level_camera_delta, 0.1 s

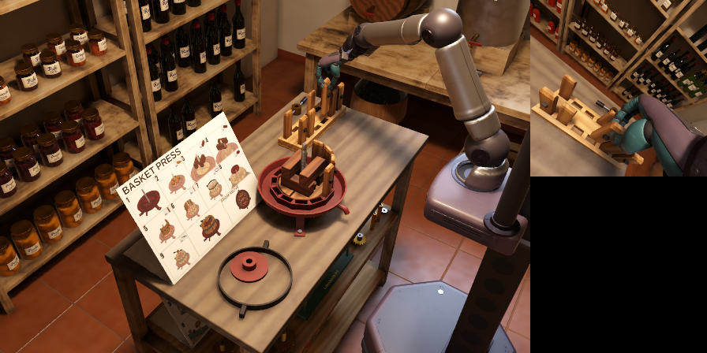R 213 937 1588, 0 100 0, -86 0 52, 9, tips 15 34 124, 23 59 125, 6 58 125, -10 42 57, -22 41 51. Base. Camera 1119, 0 65 76, 100 0 0

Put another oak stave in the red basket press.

R494432478500468500491t501516495i499492498m500492497r499500500l500500501 B500500500
